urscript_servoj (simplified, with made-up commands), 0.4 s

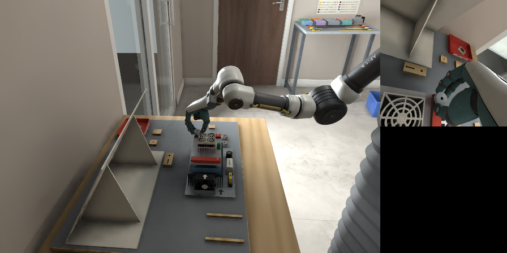R joints 23 18 84 -4 -76 36, 542 -418 953, 0 1 -100, 78 -63 0, 15, tips 14 32 124, 24 61 125, 6 61 125, -10 41 58, -21 40 53. Torso joints 453. Base. Camera 728 378 1466, -17 -84 -52, -98 21 -2
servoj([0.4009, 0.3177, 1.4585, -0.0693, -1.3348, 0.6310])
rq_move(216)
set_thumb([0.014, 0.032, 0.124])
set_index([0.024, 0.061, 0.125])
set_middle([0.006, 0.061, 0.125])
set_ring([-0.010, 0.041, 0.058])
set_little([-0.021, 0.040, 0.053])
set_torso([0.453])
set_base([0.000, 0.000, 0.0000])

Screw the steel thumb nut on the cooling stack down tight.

servoj([0.5838, 0.1776, 1.1629, -0.4691, -1.5625, 1.2539])
rq_move(255)
set_thumb([0.017, 0.044, 0.120])
set_index([0.023, 0.055, 0.123])
set_middle([0.006, 0.056, 0.123])
set_ring([-0.010, 0.041, 0.057])
set_little([-0.021, 0.041, 0.051])
set_base([0.000, 0.000, -0.0003])
